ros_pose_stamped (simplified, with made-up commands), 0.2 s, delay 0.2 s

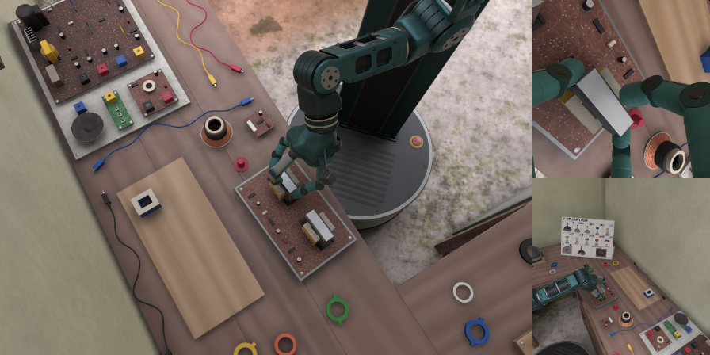R 389 -181 96, 53 -36 -76, -20 -93 30, 47, tips 0 -43 152, 7 4 142, -39 22 152. Base. Camera 652 -122 933, -30 -10 -95, -31 95 0
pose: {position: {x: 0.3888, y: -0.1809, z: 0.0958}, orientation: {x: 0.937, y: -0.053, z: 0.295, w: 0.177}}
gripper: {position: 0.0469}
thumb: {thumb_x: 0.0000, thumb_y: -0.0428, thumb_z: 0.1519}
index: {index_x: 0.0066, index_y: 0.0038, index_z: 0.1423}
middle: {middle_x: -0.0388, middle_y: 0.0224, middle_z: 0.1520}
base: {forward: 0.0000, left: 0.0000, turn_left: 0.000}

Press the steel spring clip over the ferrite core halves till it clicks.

pose: {position: {x: 0.3899, y: -0.1794, z: 0.0921}, orientation: {x: 0.938, y: -0.048, z: 0.287, w: 0.187}}
gripper: {position: 0.0324}
thumb: {thumb_x: 0.0000, thumb_y: -0.0138, thumb_z: 0.1424}
index: {index_x: 0.0069, index_y: 0.0037, index_z: 0.1419}
middle: {middle_x: 0.0002, middle_y: 0.0064, middle_z: 0.1360}
